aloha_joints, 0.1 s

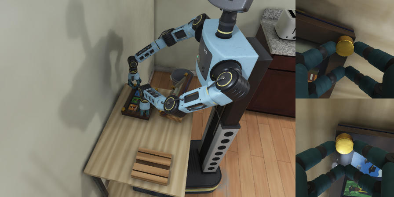R joints 40 43 -66 59 69 -61 -158, 483 -353 62, 1 5 -100, -99 15 0, 19, tips 18 -18 130, 19 17 131, -19 6 127, -19 -6 127. L joints 42 -10 -82 48 -140 70 155, 410 -78 62, 5 1 -100, -2 100 1, 19, tips 19 18 130, 19 -18 131, -19 -5 127, -19 7 127. Torso joints 889. Base. Camera 386 748 1089, 0 -68 -73, -100 2 -2
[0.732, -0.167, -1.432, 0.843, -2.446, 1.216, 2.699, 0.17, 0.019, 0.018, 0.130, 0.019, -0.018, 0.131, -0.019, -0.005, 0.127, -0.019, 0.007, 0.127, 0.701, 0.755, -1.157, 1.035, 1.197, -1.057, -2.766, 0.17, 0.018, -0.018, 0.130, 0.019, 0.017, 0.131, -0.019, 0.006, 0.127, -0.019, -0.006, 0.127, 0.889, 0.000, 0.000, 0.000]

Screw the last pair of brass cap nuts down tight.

[0.773, -0.176, -1.515, 0.831, -2.349, 1.165, 2.132, 0.04, 0.019, 0.006, 0.126, 0.019, 0.002, 0.123, -0.019, 0.002, 0.124, -0.019, 0.000, 0.123, 0.680, 0.731, -1.093, 1.005, 1.145, -1.053, -2.193, 0.04, 0.018, -0.006, 0.126, 0.019, -0.002, 0.123, -0.019, -0.001, 0.124, -0.019, 0.000, 0.124, 0.889, 0.000, 0.000, 0.000]
